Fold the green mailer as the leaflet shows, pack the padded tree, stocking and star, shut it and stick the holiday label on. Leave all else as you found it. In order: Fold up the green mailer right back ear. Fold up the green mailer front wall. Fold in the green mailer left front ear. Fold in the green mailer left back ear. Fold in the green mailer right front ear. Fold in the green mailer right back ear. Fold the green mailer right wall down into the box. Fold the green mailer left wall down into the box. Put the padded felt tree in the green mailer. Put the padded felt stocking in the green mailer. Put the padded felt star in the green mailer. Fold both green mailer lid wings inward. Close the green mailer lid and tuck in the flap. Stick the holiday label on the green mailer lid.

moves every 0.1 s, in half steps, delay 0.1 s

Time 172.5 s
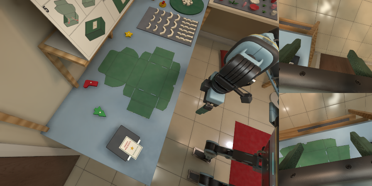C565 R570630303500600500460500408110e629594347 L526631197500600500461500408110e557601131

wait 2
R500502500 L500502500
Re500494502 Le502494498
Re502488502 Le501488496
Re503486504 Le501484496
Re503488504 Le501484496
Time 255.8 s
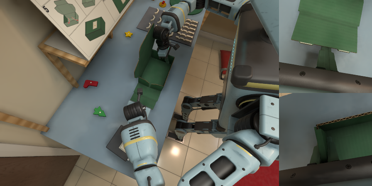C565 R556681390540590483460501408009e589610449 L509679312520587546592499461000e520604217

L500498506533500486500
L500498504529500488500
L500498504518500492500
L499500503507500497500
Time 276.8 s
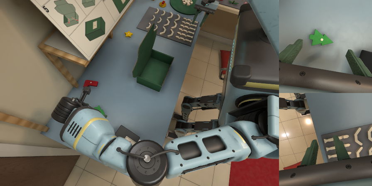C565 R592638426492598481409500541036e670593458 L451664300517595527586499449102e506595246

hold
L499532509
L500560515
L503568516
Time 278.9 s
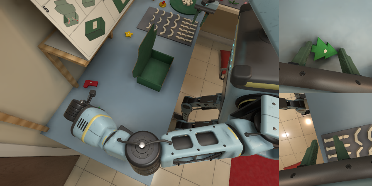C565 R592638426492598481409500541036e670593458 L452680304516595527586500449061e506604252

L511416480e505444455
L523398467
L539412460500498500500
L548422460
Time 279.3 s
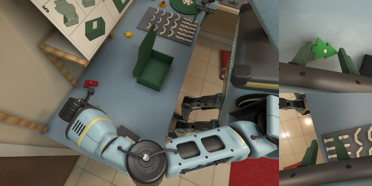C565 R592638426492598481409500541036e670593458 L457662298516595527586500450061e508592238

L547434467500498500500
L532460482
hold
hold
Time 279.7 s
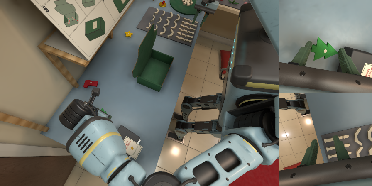C565 R592638426492598481409500541036e670593458 L464653293515595527587501450061e513587229

hold
L500500500
hold
L519490503
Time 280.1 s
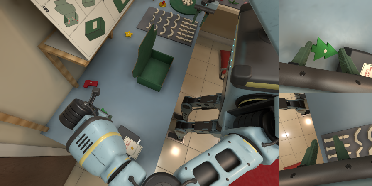C565 R592638426492598481409500541036e670593458 L464653294515595527587500450061e513587229

L548476510
L570470523500498500500
L580478536e512480482
L581488548499498498500
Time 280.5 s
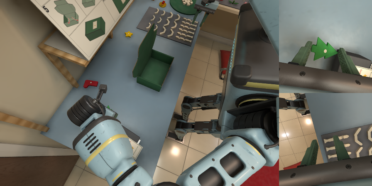C565 R592637426492598481409500541036e670593458 L477648298515595527587500451061e516584224

L580498562499498498500
L581502568500498500500
L581502570500498500500
L578502571500498500500e482484540
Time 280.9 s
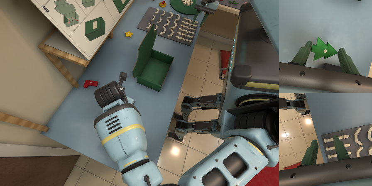C565 R592638426492598481409500541036e670593458 L494648313515595527588500453061e514582227

L577502574500498500500e480478550
L576500577500498500500
L574502577500496500500
L569500582
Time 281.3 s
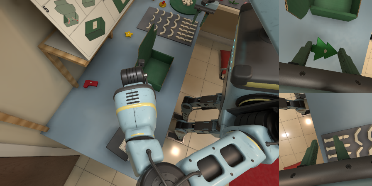C565 R592638426492598481409500541036e670593458 L511648329514595527589500454061e509579240

L565498583
L561498587502498499500e485484593
L556500592500496500500e491482602
L550500594e496488604
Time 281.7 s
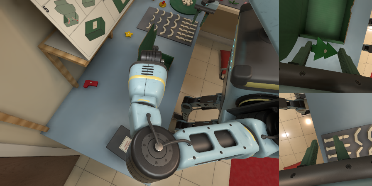C565 R592638426492598481409500541036e670594458 L523648346514595528590500456061e506575260

L546500598502498499500e502494603
Re501504502 L542506600502498499500
L539514598500498500500
L535532589500498500500
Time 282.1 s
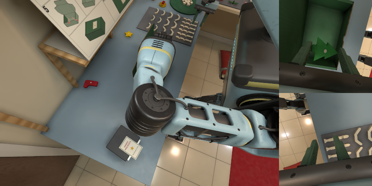C565 R592638426492598481409500540036e670594458 L534650370514595527590499457061e507576283

L525554576
L517582556e515546567
L508598536
L503592518
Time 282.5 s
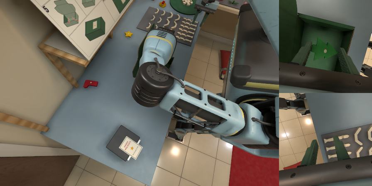C565 R592638426492598481409500541036e670594458 L538662382513595528591500458061e511586298

L500572504
L497552499
L499540498
L499526498500498500500
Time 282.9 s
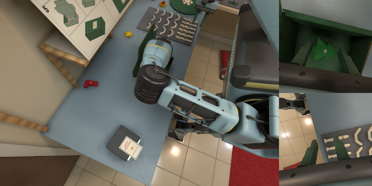C565 R592638426492598481409500541036e670594458 L538677384513595528591500458061e511594301

hold
hold
L500500500
hold
L500500500500500500523
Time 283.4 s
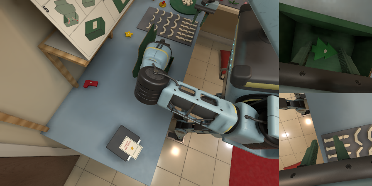C565 R592638426492598481409500541036e670594458 L538679383513595528591500458061e512595301

hold
hold
hold
hold
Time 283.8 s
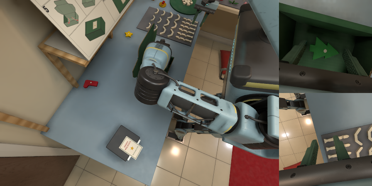C565 R592638426492598481409500541036e670594458 L538679383513595528591500458084e512595301

hold
L497476493
L492432482
L489398474e488432462
L494392474e493428462
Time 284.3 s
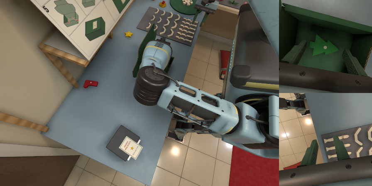C565 R592638426492598481409500541036e670594458 L537670381513595528591500459084e510586296

L492408464498494501500e494434455
L483436444495480504500
L472462427494470507500
L466482419494464507500
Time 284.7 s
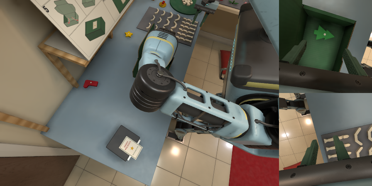C565 R592638426492598481409500541036e670593458 L533651369506596527596502471084e508573284

L463494418497462508500
L461502419497462508500
L458504420499462507500e502476432
L454502422499462509500
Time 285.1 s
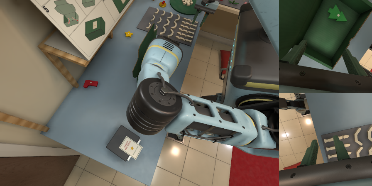C565 R592638426492598481409500541036e670594458 L526651353495596526600506495084e508567269

L451500425499462509500
L448500428501462508500
L441502432504462509500
L435502434504462509500e510500435
